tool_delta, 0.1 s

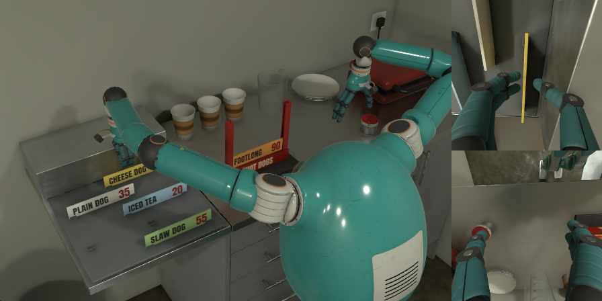R 438 1013 1585, 0 100 0, -85 0 -53, 126, tips 0 -75 146, 12 74 147, -12 74 147. L -332 1108 1428, 0 100 -1, -53 1 85, 20, tips 0 19 145, 12 -18 147, -12 -18 146. Base. Camera 1199, 0 60 80, 100 0 0

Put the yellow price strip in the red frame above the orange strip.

R500500500 L506502506500501500501t500500500i500500500m500501500
